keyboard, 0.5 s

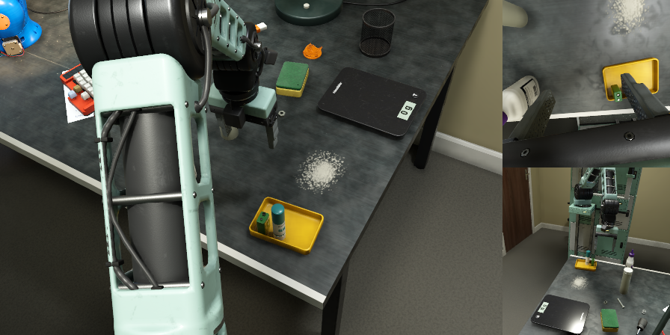R -60 706 649, 5 100 9, 92 -1 -40, 84. Camera 885, -6 78 63, 100 8 0

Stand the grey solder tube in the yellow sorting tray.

> a44 r4 w104 i4 q6 l1
